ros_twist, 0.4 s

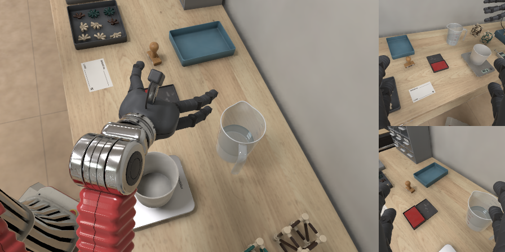R 366 -461 355, 91 8 -41, 8 -100 -2, 126, tips 18 -74 147, 18 74 147, -18 74 147, -18 -74 147. L 436 39 421, 24 -87 -44, -94 -32 12, 126, tips 18 74 147, 18 -74 147, -18 -74 147, -18 74 147. Camera 35 -618 830, 49 17 -85, 45 -89 8

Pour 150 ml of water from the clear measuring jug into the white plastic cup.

right_twist: {linear: {x: 0.015, y: -0.012, z: -0.006}, angular: {x: 0.00, y: 0.00, z: -0.07}}
right_gripper: {position: 0.126}
right_thumb: {thumb_x: 0.000, thumb_y: 0.000, thumb_z: 0.000}
right_index: {index_x: 0.000, index_y: 0.000, index_z: 0.000}
right_middle: {middle_x: 0.000, middle_y: 0.000, middle_z: 0.000}
right_ring: {ring_x: 0.000, ring_y: 0.000, ring_z: 0.000}
left_twist: {linear: {x: -0.001, y: 0.001, z: -0.001}, angular: {x: 0.00, y: 0.00, z: 0.00}}
left_gripper: {position: 0.126}
left_thumb: {thumb_x: 0.000, thumb_y: 0.000, thumb_z: 0.000}
left_index: {index_x: 0.000, index_y: 0.000, index_z: 0.000}
left_middle: {middle_x: 0.000, middle_y: 0.000, middle_z: 0.000}
left_ring: {ring_x: 0.000, ring_y: 0.000, ring_z: 0.000}
